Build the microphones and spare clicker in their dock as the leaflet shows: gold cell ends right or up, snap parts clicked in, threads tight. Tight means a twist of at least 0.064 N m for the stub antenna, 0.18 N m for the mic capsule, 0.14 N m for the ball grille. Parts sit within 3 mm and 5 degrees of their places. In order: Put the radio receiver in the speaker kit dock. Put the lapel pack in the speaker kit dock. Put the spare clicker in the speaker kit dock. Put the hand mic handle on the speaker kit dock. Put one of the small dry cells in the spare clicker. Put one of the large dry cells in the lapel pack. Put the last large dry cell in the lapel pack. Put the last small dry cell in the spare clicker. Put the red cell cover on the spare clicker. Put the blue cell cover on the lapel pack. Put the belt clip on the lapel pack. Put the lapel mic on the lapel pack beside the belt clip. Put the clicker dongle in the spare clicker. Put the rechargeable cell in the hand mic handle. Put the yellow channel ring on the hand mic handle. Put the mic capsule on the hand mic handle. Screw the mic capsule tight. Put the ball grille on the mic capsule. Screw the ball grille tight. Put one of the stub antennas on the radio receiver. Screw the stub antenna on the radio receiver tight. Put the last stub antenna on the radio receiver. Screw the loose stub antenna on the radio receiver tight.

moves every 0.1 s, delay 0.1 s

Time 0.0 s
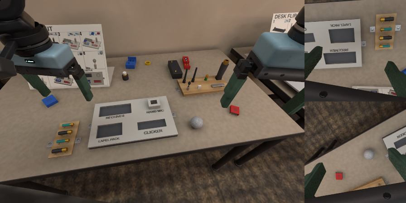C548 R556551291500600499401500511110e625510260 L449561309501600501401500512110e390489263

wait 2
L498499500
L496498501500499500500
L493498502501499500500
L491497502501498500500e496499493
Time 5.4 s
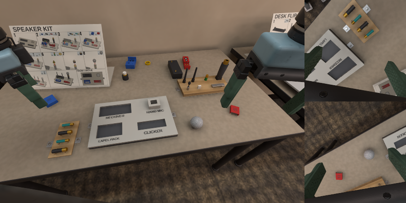C548 R556551291500600499401500512110e625510260 L425564314503600499432502573110e369529263

L500498501
L500498501500501501500
L500499501500501501500
hold
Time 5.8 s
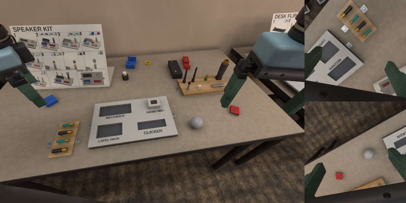C548 R556551291500600499401500512110e625510260 L425563314500600500433500575110e369529265

hold
hold
B501499504
B504497513
L500500500 B508494524
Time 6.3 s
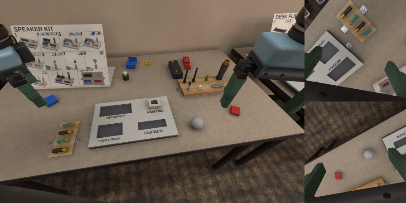C548 R556551291500600499401500511110e625510260 L425563314500600500434500575110e370529265

B511492533
B513490542
B516489551
B519487558
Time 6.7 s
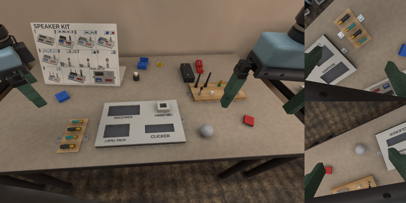C548 R556551291500600499401500511110e625510260 L425563314500600500433500575110e369529265

B521486565
L501500501 B523484570
B524483575
B525483578
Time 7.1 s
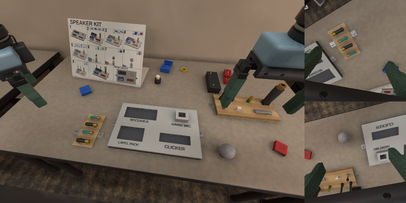C548 R556551291500600499401500511110e625510260 L425563314500600500433500575110e369529264

B526483580
B527483580
B526483580
B525483578
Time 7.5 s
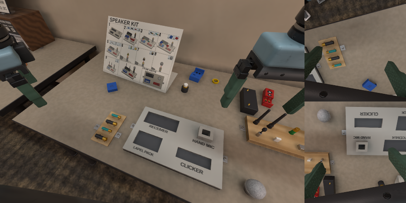C548 R556551291500600499401500511110e625510260 L425563314500600500433500575110e369529264

B524483574
B523484570
B521486565
B519488558
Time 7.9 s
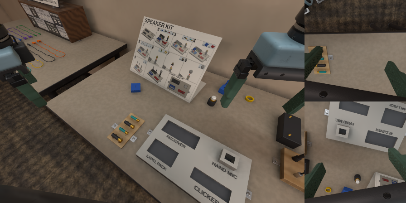C548 R556551291500600499401500511110e625510260 L425563314500600500433500575110e369529264

B516489549
B513490541
B510492532
B507495523
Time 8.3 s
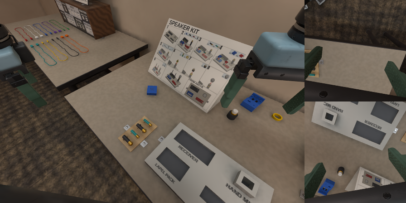C548 R556551291500600499401500512110e625510260 L425563314500600500434500575110e369529264

B503498512
hold
hold
hold
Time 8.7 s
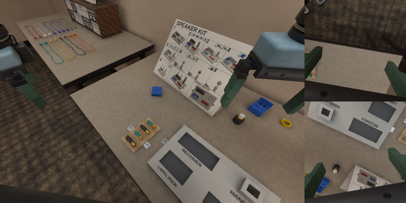C548 R556551291500600499401500512110e625510260 L425563314500600500434500575110e370529265

hold
hold
hold
hold
R506503499500501500466
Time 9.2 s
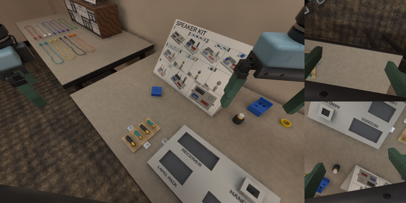C548 R556551291500600499401500511110e625510260 L425563314500600500433500575110e370529265

R514508498500503500500
R526515497500505500500
R536520496500507500500
R547525494500510500500e529523467
